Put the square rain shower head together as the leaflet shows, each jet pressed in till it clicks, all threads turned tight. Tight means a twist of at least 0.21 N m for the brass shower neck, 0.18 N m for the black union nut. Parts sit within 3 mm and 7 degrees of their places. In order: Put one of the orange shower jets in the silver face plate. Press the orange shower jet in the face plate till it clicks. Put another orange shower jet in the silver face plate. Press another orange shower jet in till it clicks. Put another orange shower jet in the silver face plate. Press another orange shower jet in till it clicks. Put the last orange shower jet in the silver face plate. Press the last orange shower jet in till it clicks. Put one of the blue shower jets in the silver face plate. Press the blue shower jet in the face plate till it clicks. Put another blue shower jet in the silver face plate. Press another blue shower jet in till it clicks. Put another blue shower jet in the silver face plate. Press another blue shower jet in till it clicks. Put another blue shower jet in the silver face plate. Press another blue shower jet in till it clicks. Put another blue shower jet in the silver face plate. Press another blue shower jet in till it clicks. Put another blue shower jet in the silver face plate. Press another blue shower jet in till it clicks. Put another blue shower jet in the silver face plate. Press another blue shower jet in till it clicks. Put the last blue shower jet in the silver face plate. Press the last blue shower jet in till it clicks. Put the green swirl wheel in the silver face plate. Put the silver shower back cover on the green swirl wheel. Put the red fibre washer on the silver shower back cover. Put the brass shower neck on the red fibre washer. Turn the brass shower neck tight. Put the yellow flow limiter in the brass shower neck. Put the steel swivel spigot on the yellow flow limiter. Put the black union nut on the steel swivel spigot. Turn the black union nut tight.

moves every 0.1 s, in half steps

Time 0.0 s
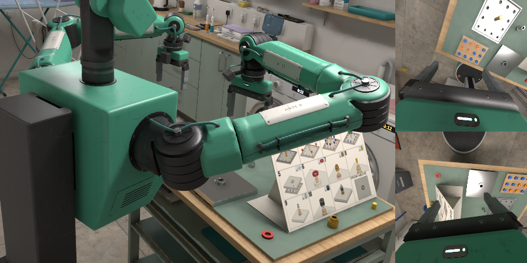C525 R546635564500600500424500565110e596587486 L486641655500600501576500435110e394599643

R500498498 L500498498
R500494498 L500494498
R499484496e500486502 L499482496e504486501
R499468496e500470502 L499466496e504468501
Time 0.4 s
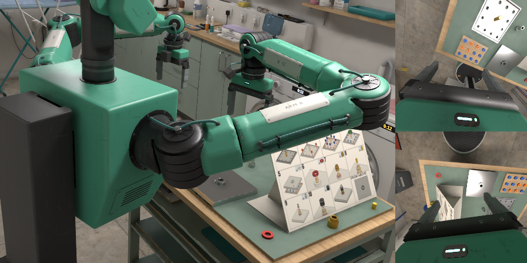C525 R546633564500600499424500565110e596586486 L486639655500600500576500435110e394598643

R499454496e500458502 L499452496e504456501
R497444497e499454504 L497444497e506454501
R500442498e498452502 L500442498e506452501
R500450498e498458502 L500452498e506456501
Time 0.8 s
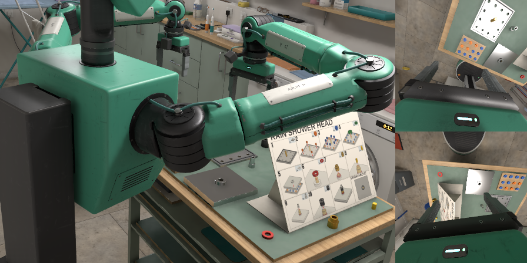C525 R546623564500600500424500565110e596576486 L486629655501600500576500435110e394588643

R500462498e500464502 L500462498e506462501
R500462498e501464504 L500460498e504464501
R499456496e501460504 L500454498e506460501
R497456497e500458502 L499456496e504456501
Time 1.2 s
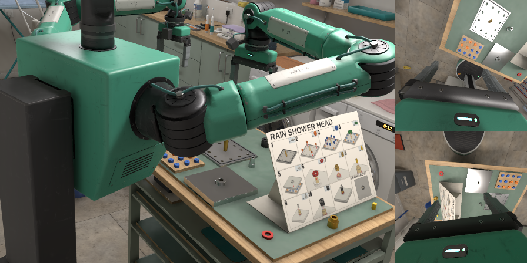C525 R546613564500600500424500565110e596567486 L486619655500600500576500435110e394580643

R497458497e500460502 L499458496e504458501
R499468496e501466504 L499466496e504464501
R500480498e503478503 L500480498e504476501
R500494498
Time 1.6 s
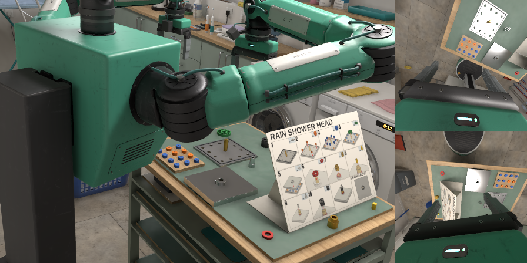C525 R546607564500600500424500565110e596559486 L486614655501600501576500435110e394572643

hold
hold
hold
hold
B503503504
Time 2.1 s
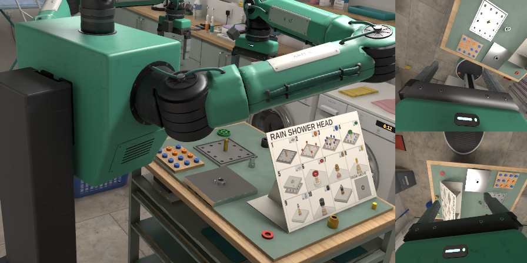C525 R546608564500600500424500565110e596559486 L486614655500600500576500435110e394572643

B510509516
B520519532
B529529547
B537537558
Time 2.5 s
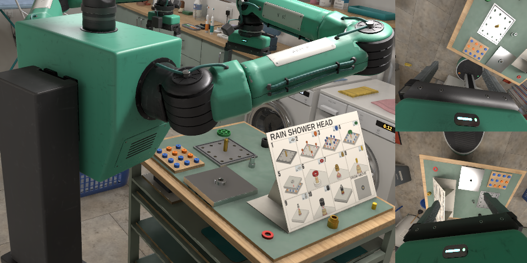C525 R542607576499600500420499560110e595559509 L476613663500600501580501440110e381572649

B541542567
B543544571
B543544571
B541542568
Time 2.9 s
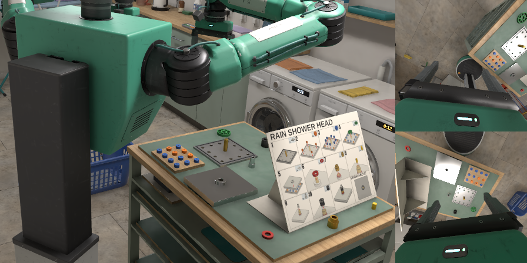C525 R519608621500600499410500543110e585559565 L437615694500600500590500457110e347572658

B535537560
B529530549
B521521535
B512511519
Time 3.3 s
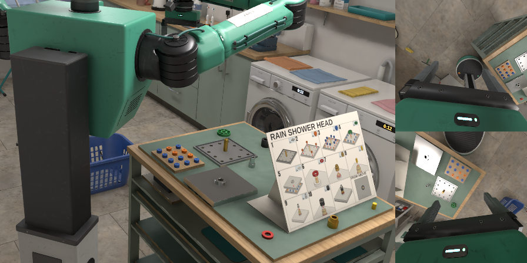C525 R493608652500600499404501527110e571559603 L401614710501600500596499473110e321572660

hold
hold
hold
L496500501
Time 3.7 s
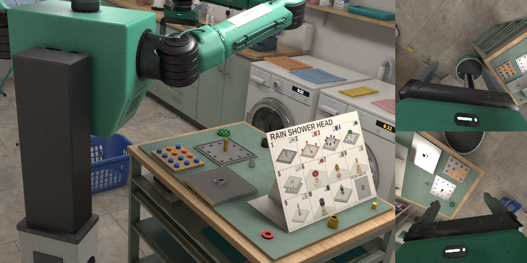C525 R492607653500600500403500526110e570559605 L399613710500600501597500474110e319571660

hold
hold
hold
hold
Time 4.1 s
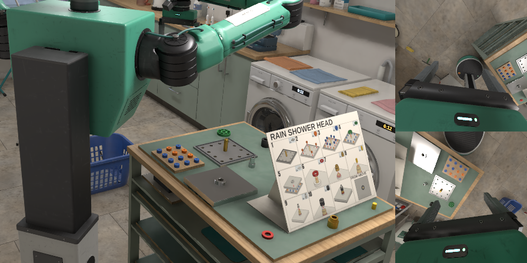C525 R490608655500600499403500526110e569559606 L397614712500600500597500474110e319572660

hold
hold
R507530494500500500460
R512566491500502500460
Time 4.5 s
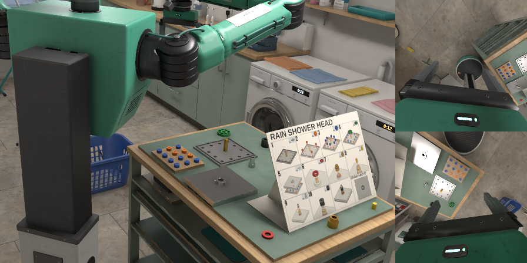C525 R491610654500600500403500526109e570561605 L397614711500600501597500474110e319572660

R520592487500502500460
R523602485500502500460e521552491
R522608481500500500462e520550489
R522608481e516552490
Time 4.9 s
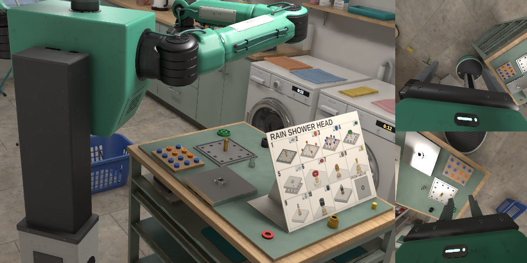C525 R496631651500600499404500527030e575571603 L398614711500600501597500474110e319572660

R521608483500502500500e516556490
R521608485e512556491
R521608485502502500500e512556489
R523608485502502500500e510554490
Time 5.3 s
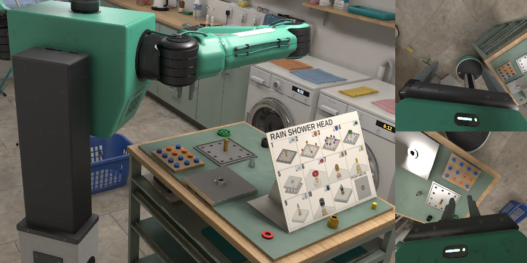C525 R499652649500600499404501528030e578583600 L397614711500600501597500474110e319572660

R523608485e508552490 Le505494503
R521608485500502500500e505552493
R521610483e504556491
R521606485500502500500e502552491
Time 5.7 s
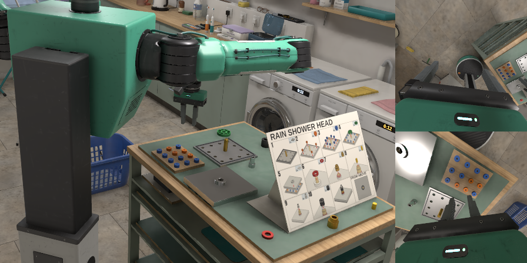C525 R505678645500600499404501529030e579594598 L397614711500600501597500474110e319571660

R521604485e500550492
R518596488502502500500e495546497
R512576491
R505552495
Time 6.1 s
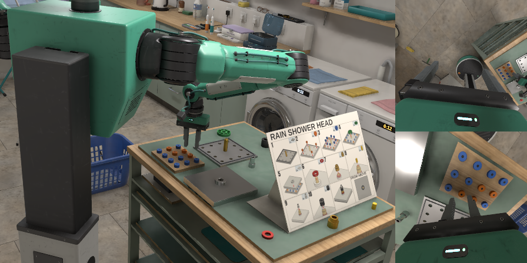C525 R508699643501600499405501530030e579603597 L398614711500600501597500474110e319571660

R499524496
R500506498
hold
hold
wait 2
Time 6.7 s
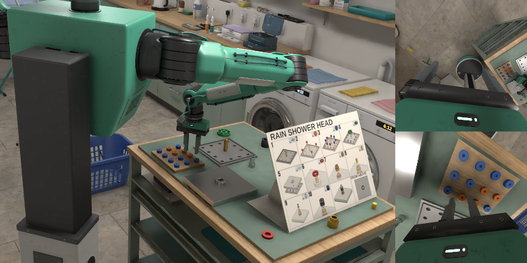C525 R509702643501600500405501530030e578605597 L397614711500600501597500474110e319571660

R500496498
hold
hold
hold
R497516497
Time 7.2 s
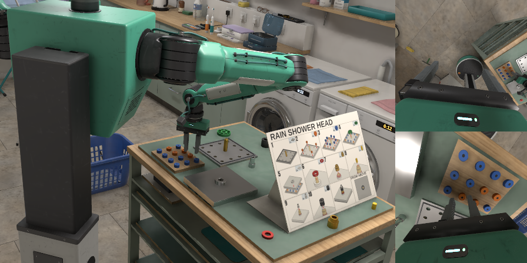C525 R509702643501600500405501530030e578605597 L397614711500600501597500474110e319571660

R493530497
R495526497
R500510498
hold
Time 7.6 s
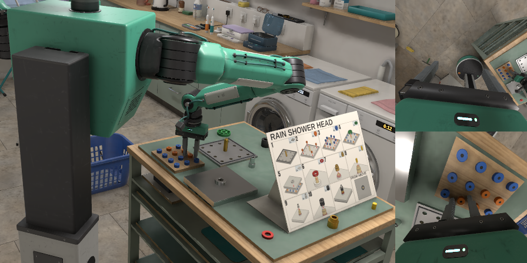C525 R508706643501600500405501530030e577608598 L397614711500600501597500474110e319571660

hold
R500498498500502500469
hold
hold
